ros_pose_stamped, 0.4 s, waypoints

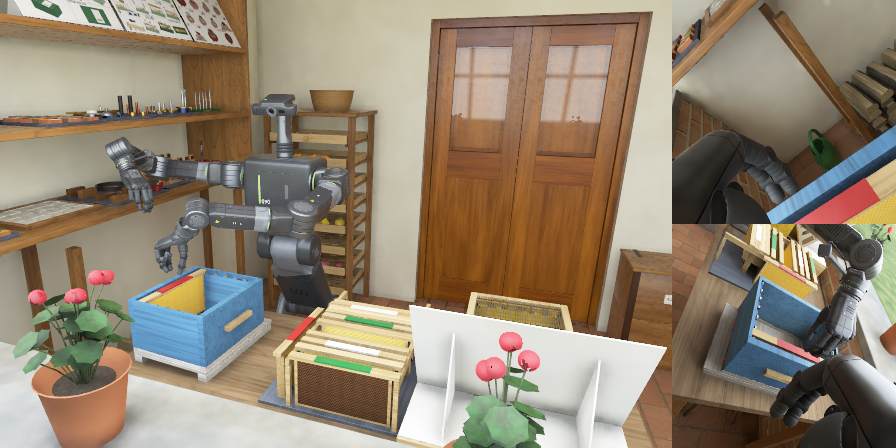R 359 -363 371, 0 0 -100, 34 94 0, 28, tips 15 25 124, 23 67 126, 7 68 125, -10 40 66, -21 39 59. L 522 -106 244, 3 -4 -100, 1 100 -4, 27, tips 15 -26 124, 23 -67 126, 7 -68 125, -10 -40 65, -21 -40 57. Base. Camera 1606 874 785, -89 -37 -27, -38 92 1
right_pose: {position: {x: 0.3587, y: -0.3631, z: 0.3710}, orientation: {x: -0.172, y: -0.985, z: -0.001, w: 0.000}}
right_gripper: {position: 0.0276}
right_thumb: {thumb_x: 0.0152, thumb_y: 0.0253, thumb_z: 0.1243}
right_index: {index_x: 0.0233, index_y: 0.0675, index_z: 0.1257}
right_middle: {middle_x: 0.0068, middle_y: 0.0682, middle_z: 0.1253}
right_ring: {ring_x: -0.0100, ring_y: 0.0403, ring_z: 0.0663}
right_little: {little_x: -0.0211, little_y: 0.0395, little_z: 0.0592}
left_pose: {position: {x: 0.5217, y: -0.1059, z: 0.2436}, orientation: {x: 0.004, y: 1.000, z: -0.022, w: 0.014}}
left_gripper: {position: 0.0269}
left_thumb: {thumb_x: 0.0148, thumb_y: -0.0258, thumb_z: 0.1244}
left_index: {index_x: 0.0235, index_y: -0.0675, index_z: 0.1255}
left_middle: {middle_x: 0.0068, middle_y: -0.0678, middle_z: 0.1252}
left_ring: {ring_x: -0.0100, ring_y: -0.0403, ring_z: 0.0650}
left_little: {little_x: -0.0214, little_y: -0.0396, little_z: 0.0571}
base: {forward: 0.0000, left: 0.0000, turn_left: 0.000}

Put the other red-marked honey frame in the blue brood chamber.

right_pose: {position: {x: 0.3589, y: -0.3631, z: 0.3710}, orientation: {x: -0.173, y: -0.985, z: 0.000, w: 0.000}}
right_gripper: {position: 0.0274}
right_thumb: {thumb_x: 0.0151, thumb_y: 0.0254, thumb_z: 0.1243}
right_index: {index_x: 0.0233, index_y: 0.0674, index_z: 0.1256}
right_middle: {middle_x: 0.0068, middle_y: 0.0680, middle_z: 0.1253}
right_ring: {ring_x: -0.0101, ring_y: 0.0402, ring_z: 0.0659}
right_little: {little_x: -0.0217, little_y: 0.0395, little_z: 0.0587}
left_pose: {position: {x: 0.5228, y: -0.0948, z: 0.2424}, orientation: {x: 0.005, y: 1.000, z: -0.021, w: 0.013}}
left_gripper: {position: 0.0267}
left_thumb: {thumb_x: 0.0148, thumb_y: -0.0254, thumb_z: 0.1244}
left_index: {index_x: 0.0229, index_y: -0.0680, index_z: 0.1255}
left_middle: {middle_x: 0.0068, middle_y: -0.0679, middle_z: 0.1251}
left_ring: {ring_x: -0.0100, ring_y: -0.0405, ring_z: 0.0657}
left_little: {little_x: -0.0216, little_y: -0.0397, little_z: 0.0587}
base: {forward: -0.0001, left: 0.0000, turn_left: 0.000}
